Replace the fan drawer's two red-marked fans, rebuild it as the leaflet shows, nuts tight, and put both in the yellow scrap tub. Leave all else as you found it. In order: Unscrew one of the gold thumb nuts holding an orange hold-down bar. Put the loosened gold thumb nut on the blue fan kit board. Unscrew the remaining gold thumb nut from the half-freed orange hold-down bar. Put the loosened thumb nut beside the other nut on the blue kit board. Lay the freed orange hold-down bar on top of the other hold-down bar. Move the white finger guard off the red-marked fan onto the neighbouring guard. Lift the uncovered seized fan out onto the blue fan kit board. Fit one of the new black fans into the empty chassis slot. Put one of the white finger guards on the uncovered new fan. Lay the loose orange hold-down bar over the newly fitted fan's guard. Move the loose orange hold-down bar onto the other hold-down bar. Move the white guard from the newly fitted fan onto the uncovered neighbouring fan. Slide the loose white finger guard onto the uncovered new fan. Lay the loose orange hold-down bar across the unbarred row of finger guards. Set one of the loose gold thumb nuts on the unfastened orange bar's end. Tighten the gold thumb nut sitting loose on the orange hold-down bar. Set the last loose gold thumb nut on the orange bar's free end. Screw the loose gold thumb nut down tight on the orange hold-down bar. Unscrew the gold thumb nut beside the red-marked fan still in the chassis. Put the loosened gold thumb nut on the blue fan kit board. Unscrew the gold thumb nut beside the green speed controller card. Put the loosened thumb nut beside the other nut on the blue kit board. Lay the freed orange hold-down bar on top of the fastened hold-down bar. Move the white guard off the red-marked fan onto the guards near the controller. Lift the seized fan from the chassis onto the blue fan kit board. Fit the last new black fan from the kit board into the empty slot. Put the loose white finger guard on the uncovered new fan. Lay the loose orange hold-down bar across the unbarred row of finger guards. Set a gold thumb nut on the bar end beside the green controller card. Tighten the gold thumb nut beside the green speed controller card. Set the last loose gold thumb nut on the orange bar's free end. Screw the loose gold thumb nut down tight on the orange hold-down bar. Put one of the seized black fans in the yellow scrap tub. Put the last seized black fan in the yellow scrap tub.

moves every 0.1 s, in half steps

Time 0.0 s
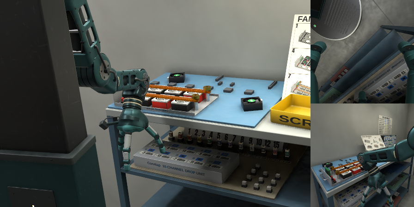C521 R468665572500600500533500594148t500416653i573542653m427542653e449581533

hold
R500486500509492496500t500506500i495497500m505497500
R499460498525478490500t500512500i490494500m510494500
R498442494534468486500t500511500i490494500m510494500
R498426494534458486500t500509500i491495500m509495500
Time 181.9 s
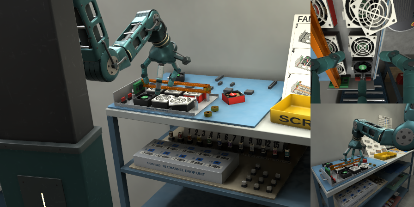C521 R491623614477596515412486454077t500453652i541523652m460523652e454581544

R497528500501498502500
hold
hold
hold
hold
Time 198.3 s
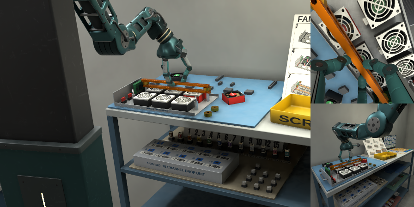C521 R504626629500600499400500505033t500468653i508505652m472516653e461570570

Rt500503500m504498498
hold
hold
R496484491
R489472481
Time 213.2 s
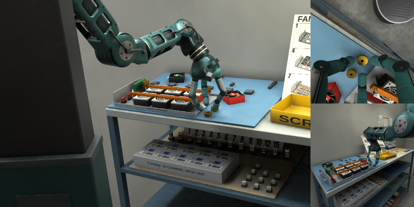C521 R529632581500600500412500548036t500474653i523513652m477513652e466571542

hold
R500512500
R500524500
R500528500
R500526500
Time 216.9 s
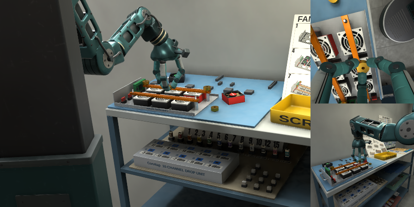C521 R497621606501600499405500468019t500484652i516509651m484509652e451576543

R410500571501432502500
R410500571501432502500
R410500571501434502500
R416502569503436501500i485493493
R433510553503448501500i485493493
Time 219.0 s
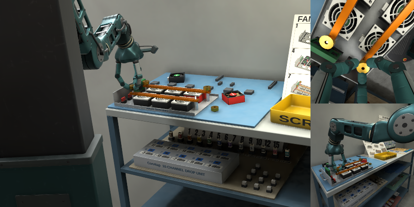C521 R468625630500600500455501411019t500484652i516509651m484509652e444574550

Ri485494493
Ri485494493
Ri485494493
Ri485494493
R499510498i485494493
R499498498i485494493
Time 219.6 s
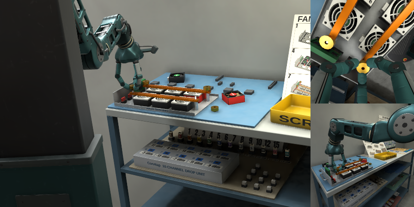C521 R468625630500600501455501411019t500484652i516509651m484509652e444574550

R499488498i485494493
R500488500i485494493
Ri485494493
Ri485494493
Ri485494492m517490490
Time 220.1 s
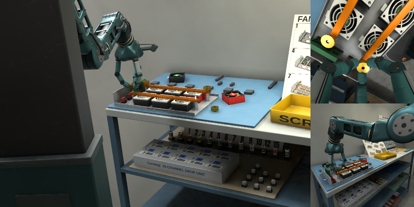C521 R468624630500600500455500411019t500484652i516509651m484509652e444574550

Ri485494492
R499500498i485494492
R497502499500502500500i485494493
R497506499i485494493
R499508498i485495493
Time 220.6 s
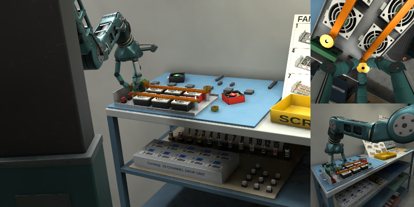C521 R467624630500600500454500411019t500484652i516509651m484509652e444574550

R499510498i485494493
R500510500i484494493
R500508500i484495493
R500506500i484494492
Rt499511495i484494492
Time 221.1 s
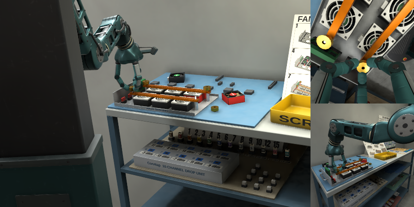C521 R467626630500600500454500411019t500484652i516509652m484509652e444574550

Rt499511495i484494492
Ri484495492
Ri484495492
R502500499500506500500i484495492
R502500499500544500500i484495492
R499500498500586500500t499511495i484495493
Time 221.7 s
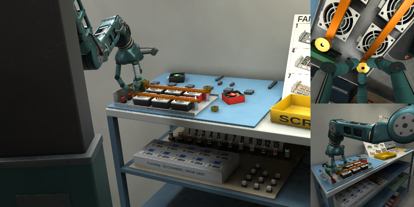C521 R468627629500600500444500417019t500484652i516509651m484509652e444574550

R501500497500608500500t499512495i485495493
R499498498500614500500i485495492
R499498498499616498500t499511495i485495493
R499498498499616498500t499512494i485495492
R499498498500616500500t499512494i485495492
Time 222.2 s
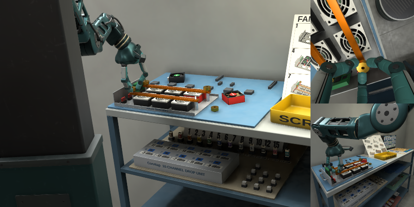C521 R468627629500600500400500493019t500484652i516509651m484509652e442565564

R499498498500614500500t499511494i485495492
R497498499500602500500t499511495i485495493
R497498499500584500500t499511495i485495493
R497498499501574502500t499511495i485495493
R497498499505584502500t499511495i485495493
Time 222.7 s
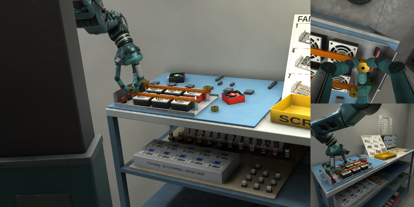C521 R467627629501600501433500574019t500484652i516509651m484509652e446548580

R497498499512602502500t499511495i485495493
R497498499512612502500t499511495i485495493
R497498499510616504500t499511495i485495493
R498498501505616507500t499511495i485495493
R499498503501616508500t499511495i485495493
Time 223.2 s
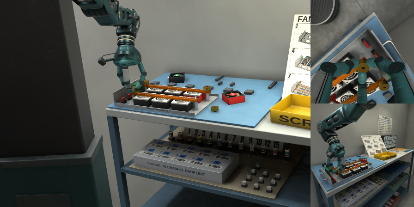C521 R467627628503600508521492597019t500484652i516509651m484509652e455542582

R499498503495616509500t499511495i484495493
R500498504492616507500t499511495i484495493
R500498504492606507500t499511495i484495492
R499498503496592506500t499511495i484495492
R501498502499586503500i485495492
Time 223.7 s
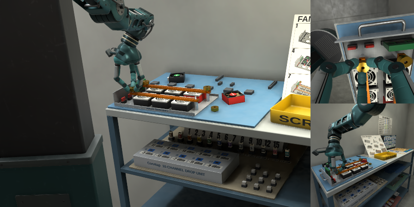C521 R467627629501600500594499535019t500484652i516509652m484509652e460549575

R501500502500596500500i485495492
R501500502500608500500i485496492
R501498502502614499500t499511495i485496493
R501498502502616499500t499511495i485496493
R502498499502616499500t499511495i485496493
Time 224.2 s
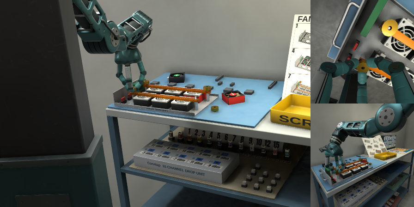C521 R467627629500600500578499437019t500484652i516509651m484509652e455567558

R502498499502616499500t499511495i485496493
R502498499502616499500t499511495i485496493m517489490
R502498499500610500500t499511495i485496493
R500498500502574499500t499511495i485496493
R500498500502530499500t499511495i485496493
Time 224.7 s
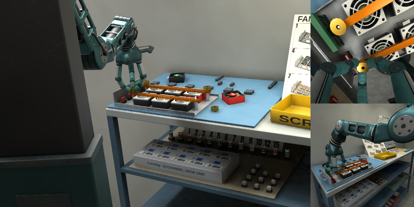C521 R467627630500600500499500400019t500484652i516509651m484509652e447574549

Rt499511495i485496493m517490490
Rt499511495i485496493
Rt499509496i488497495m514492493
R499498498t500503498i495499498m505497497
R498498496498496501500t500499500i501500500m499500500
R498498496498494501500t500499500
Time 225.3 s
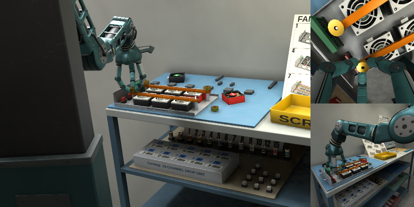C521 R467627629500600500495500400022t500482653i517510652m483510652e447574549

R499500498500488500500t500499500i501501500m499501500
R498500496500452500500t500498500i502501500m498501500
R500500496498412501500t500495500i504502500m496502500
R502500499500390500500t500494499i504502500
R502500504500386500500i502501500m498501500
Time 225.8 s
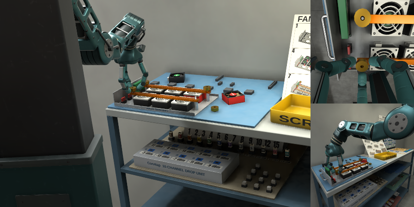C521 R467627629500600500547499412030t500477653i520512652m479512652e451572552

R502500504500386500500t500498500
R501498502501384502500
R500498500501384502500
R501498502500386500500
R501498502502392499500
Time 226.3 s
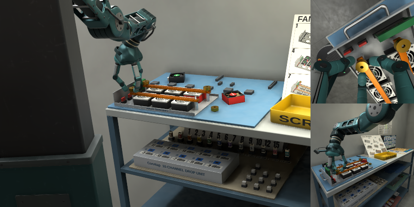C521 R467627629501600501600499506033t500475653i521512652m479512652e459557568

R498500501502400499500
R497500499505400496500
R497498497508394493500
R496500495507388491500
R499500498505384491500
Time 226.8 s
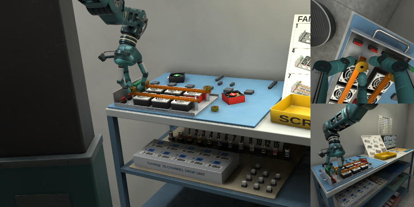C521 R467627629503600508553492585033t500475653i521512652m479512652e458542581

R500500500501384493500
R498500501497384493500
R498500501491386495500
R500500500488386496500
R501498502488394496500
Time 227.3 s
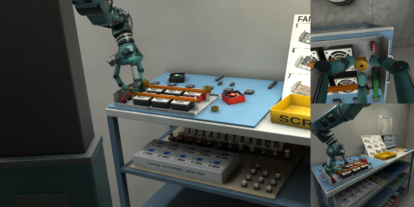C521 R467627630500600505462495592033t500475653i521512652m479512652e449542584

R498502496492408497500
R499500498495418498500
R499502498497412499500
R500500500500398500500
R499502498500388500500
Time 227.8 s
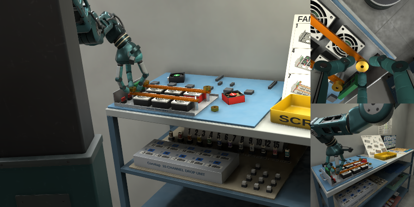C521 R467627629499600500405499532033t500475653i521512652m479512652e442560570

R499500498500386500500
R499500498500386500500
R501500497502386499500
R502500499502386499500
R502500499500386500500
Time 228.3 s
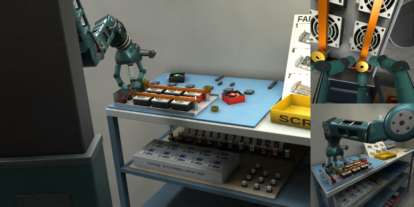C521 R467627629500600500431500428033t500475653i521512652m479512652e442573553

R503498501502414499500
R503500501502458499500
hold
hold
Rt500501500i501500500
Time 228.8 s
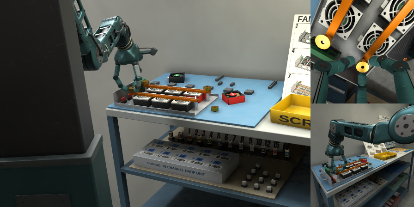C521 R467627629500600500454500411033t500475653i521512652m479512652e444574549

Rt500505500i497498500m504498500
R501500497501504502500t500505500
Rt500505500m504498500
R500500500498506501500t500505500i497498500m504498500
R500500500498508501500t500505500i497498501m501500500
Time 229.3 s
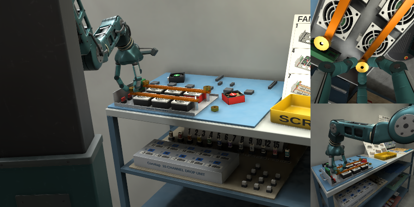C521 R467627629500600500451500413023t500481653i518510652m482510653e444574549

R500500500500516500500t500500499i497498501
R499502498500552500500t500502499i499500500m502499499
R499502498498592501500t500507497i494497496m508495496
R500500500497614499500t500513495i489494493m513492493
R498500501499622498500t500516493i485491491m517490491
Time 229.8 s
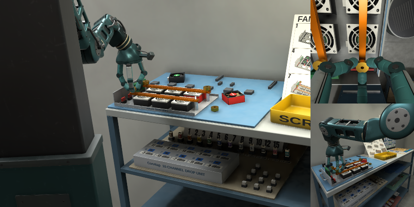C521 R467627629499600500407499463020t500482653i516509652m484509652e442571556

R498498501499624498500
R498498501500624500500m515491492
R498498501500618500500
R498498501498612501500
R498498501501612502500
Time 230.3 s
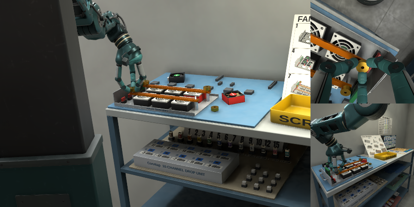C521 R467627629500600500423499564019t500482653i516509652m484509652e444555575

R498498501508616503500
R497498499512622502500
R498498501512624504500
R498498501511624506500
R501498502507624508500
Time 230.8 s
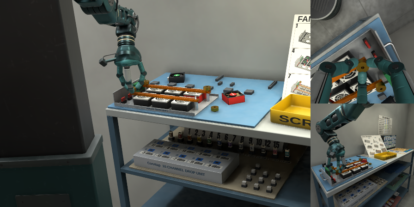C521 R467627629502600508511492599019t500482652i516509652m484509652e453541583

R502498504501624508500
R502498504493624509500
R502498504491624510500
R502498504493624509500i485490492m515490492
R503498503496620506500i486490492m515490492
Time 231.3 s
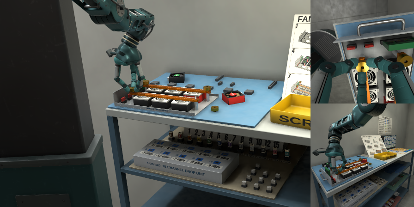C521 R467627629500600500597500523019t500482653i516509652m484509652e460548576

R503498501499616503500i486490492m515490492
R503500501500614500500i486490492m514490492
R502500499502618499500i486490492m514490492
R502498499502622499500i486490492m514490492
R502498499499624498500i486490492m514490492
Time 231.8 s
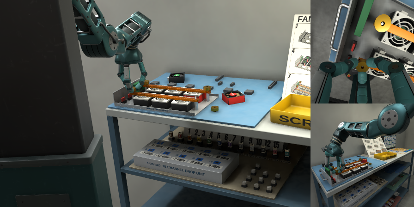C521 R467627629499600499567500426019t500482653i516509652m484509652e455568557

R502500499499622498500i486490491m514490491
R501500497499618498500i486490491m514490491
R499498498502600499500i486490492m514490492
R500498500502558499500i486490492m514490492
Ri486490492m514490492
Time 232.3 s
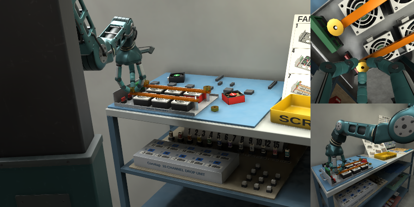C521 R467627629499600500495500400019t500482653i516509652m484509652e447574549

Rt500512494i488491493m512491493
R500498500500500500500i488491493m512491493
Ri488491493m512491493
Ri488490493m512491494
Ri488490493m512491494
Ri488490493m512491494
R501498497t500510496i491492495m510492495
R501496497i491492494m510492494
Ri491492494m510492494
Rt500511495i491492494m510492494
Ri491491494m509492494
Rt500510496i492492495m508493495
Rt500505498i496496498m504497498
R499496498500498500500t500499500i501500500m500500501
R499496498500494500500t500499500m499500500
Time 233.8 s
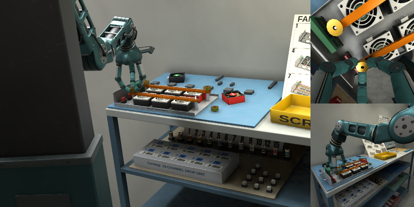C521 R467627629499600500494500400022t500481653i517510652m483510653e447574548

R499498498500490500500t500498500i501501500m499501500
R499500498500460500500t500498499i502501499m498501499
R501500497500420500500t500497500i503502500m497502500
R502500499500394500500t500495500i504502500m496502500
R501500502500384500500t500497500
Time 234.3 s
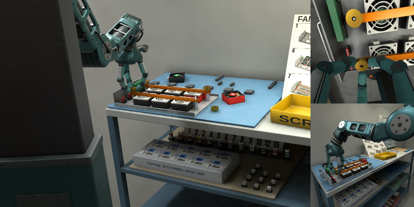C521 R467627629500600500543500410029t500477653i520511652m480511653e451572551

R502500504500384500500
R502500504501384502500
R501500502501386502500
R500498500501386502500
R498498501502394499500
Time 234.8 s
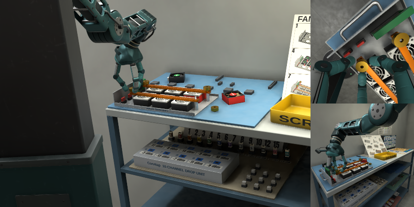C521 R467627629500600500600500492033t500475653i522512652m479512653e459558568

R498498501502406499500
R498500501503410497500
R499500498506402493500
R498500496510392492500
R497500497508388493500
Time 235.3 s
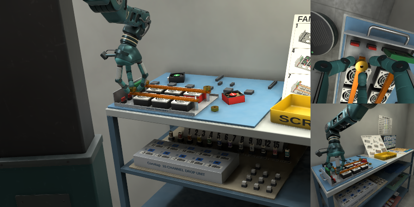C521 R468627629502600506568494573033t500475653i522512652m479512653e459541582

R497500497503386492500
R499498498499386492500
R499500498493386494500
R498500501488384496500
R499500503486388497500e465512499
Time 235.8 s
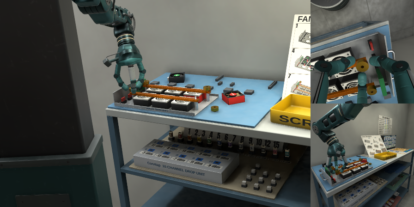C521 R467627629500600505472495596033t500475653i522512652m478512653e450540584

R500500500490404497500
R499500498495420498500
R499500498497428499500
R500502500500418500500
R499502498501400502500
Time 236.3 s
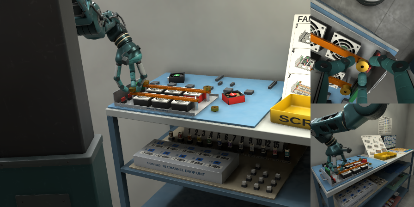C521 R467627629499600500412499548033t500475653i522512652m478512653e443557574

R499500498500390500500
R499500498502386499500
R500500500502386499500
R501500497502384499500
R502498499500386500500
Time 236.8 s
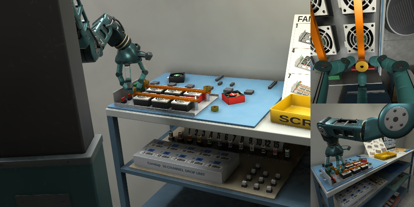C521 R467627629499600500409499459033t500475653i522512652m478512653e442571555

R502500499500386500500
R503500501502418499500
R503500501502462499500
hold
hold
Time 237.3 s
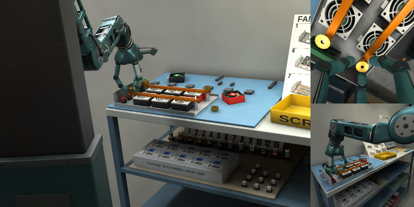C521 R467627629500600500455500411033t500475653i522512652m478512653e444574549

hold
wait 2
R499502498
hold
hold
R500500500
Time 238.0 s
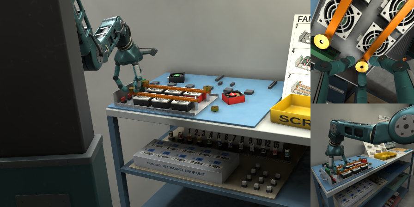C521 R467627629500600500455500411033t500475653i522512652m478512653e444574549

hold
Rt500505500i497498501m504498500
R501500502501502502500t500506500m505497500
R501500502501504502500t500506500i496498500
R501500502500506500500t500506500i495497500m505497500
R500500500500506500500t500506500i495497500m505497500
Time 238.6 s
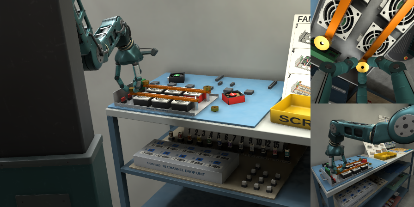C521 R467627629500600500452500412022t500482653i518510653m483510653e444574550

R500500500500506500500t500502499i499499499m502499499
R500502500500522500500t500506496i492496495m508495495
R500502500500560500500t500511494i486492492m514492492
R500500500498596501500t500515493i483490491m518490490
R500500500497612499500
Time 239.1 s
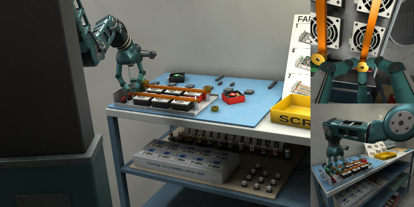C521 R467627629499600500416499446019t500483653i516509652m484509652e442573553

R500500500499614498500i485491492
R500500500499614498500
R501500502500616500500m516490491
R501500502500616500500
R501498502500612500500
